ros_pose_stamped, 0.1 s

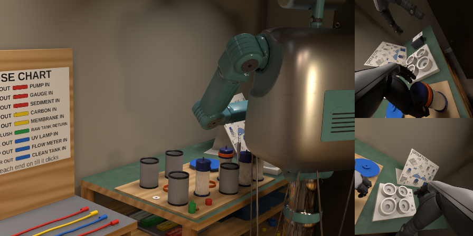R 461 -225 248, 0 0 -100, 100 0 0, 96, tips 15 -12 123, 21 106 124, 4 106 125. L 414 -63 144, 3 4 -100, -86 50 -1, 74, tips 15 -2 124, 24 -91 125, 6 -91 126. Base. Camera -1206 910 658, 92 -34 -21, -34 -94 3
right_pose: {position: {x: 0.4614, y: -0.2251, z: 0.2484}, orientation: {x: 0.707, y: 0.707, z: 0.000, w: 0.000}}
right_gripper: {position: 0.0960}
right_thumb: {thumb_x: 0.0150, thumb_y: -0.0120, thumb_z: 0.1231}
right_index: {index_x: 0.0212, index_y: 0.1056, index_z: 0.1243}
right_middle: {middle_x: 0.0040, middle_y: 0.1063, middle_z: 0.1253}
left_pose: {position: {x: 0.4142, y: -0.0634, z: 0.1442}, orientation: {x: -0.498, y: 0.867, z: 0.011, w: 0.026}}
left_gripper: {position: 0.0741}
left_thumb: {thumb_x: 0.0146, thumb_y: -0.0018, thumb_z: 0.1244}
left_index: {index_x: 0.0241, index_y: -0.0907, index_z: 0.1249}
left_middle: {middle_x: 0.0062, middle_y: -0.0909, middle_z: 0.1255}
base: {forward: 0.0000, left: 0.0000, turn_left: 0.000}

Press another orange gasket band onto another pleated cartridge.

right_pose: {position: {x: 0.4613, y: -0.2250, z: 0.2483}, orientation: {x: 0.707, y: 0.707, z: 0.000, w: 0.000}}
left_pose: {position: {x: 0.4145, y: -0.0509, z: 0.1792}, orientation: {x: -0.453, y: 0.891, z: 0.012, w: 0.026}}
left_gripper: {position: 0.0739}
left_thumb: {thumb_x: 0.0147, thumb_y: -0.0016, thumb_z: 0.1242}
left_index: {index_x: 0.0240, index_y: -0.0910, index_z: 0.1249}
left_middle: {middle_x: 0.0061, middle_y: -0.0919, middle_z: 0.1256}
